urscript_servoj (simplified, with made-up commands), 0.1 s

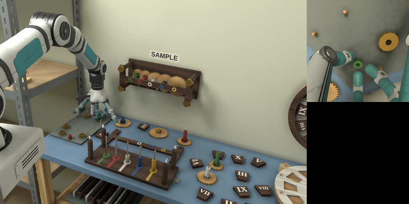R joints 6 67 63 0 50 5, 736 -65 29, 0 0 -100, 98 -18 0, 27, tips 0 -22 146, 112 -37 130, 13 17 146, -12 17 146, -112 -36 129. Torso joints 778. Base. Camera -422 -462 688, 90 10 -43, 14 -99 6
servoj([0.0960, 1.1630, 1.0964, -0.0021, 0.8795, 0.0843])
rq_move(212)
set_thumb([0.000, -0.022, 0.146])
set_index([0.112, -0.037, 0.130])
set_middle([0.013, 0.017, 0.146])
set_ring([-0.012, 0.017, 0.146])
set_little([-0.112, -0.036, 0.129])
set_torso([0.778])
set_base([0.000, 0.000, 0.0000])

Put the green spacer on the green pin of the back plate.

servoj([0.0985, 1.1766, 1.0907, 0.0060, 0.8673, 0.0766])
set_index([0.113, -0.037, 0.130])
set_middle([0.013, 0.017, 0.147])
set_ring([-0.012, 0.018, 0.147])
set_little([-0.112, -0.037, 0.129])
